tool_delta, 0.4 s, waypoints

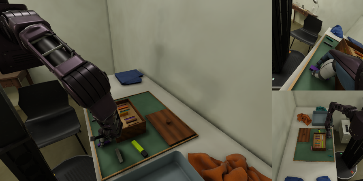R -191 553 446, -23 97 -11, -42 0 91, 2, tips 13 29 105, 13 50 106, 5 37 62, -8 34 56, -18 33 50. Base. Camera 573, -1 49 87, 100 3 0

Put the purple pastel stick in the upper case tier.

R501500497500500500498t501515495i502485494m500500495r500500497l501500497 B500500500
